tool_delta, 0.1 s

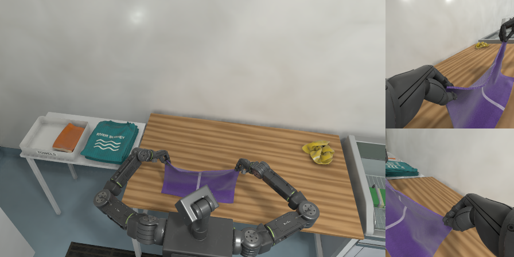R 288 1416 1059, -39 92 8, -16 -15 98, 0, tips 11 37 104, 18 39 105, 3 42 107, -11 38 103, -23 40 92. L -90 1431 1109, 49 86 -15, -51 15 -85, 0, tips 12 -31 105, 18 -41 105, 2 -43 106, -11 -39 102, -24 -40 92. Base. Camera 1651, 2 72 69, 100 -3 0

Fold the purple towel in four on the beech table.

R489511514500500500500t506529482i498485492m502486492r500500500l500501500 L487489513499499500500t505467482i497519490m502512493r500499500l500499500 B500500500
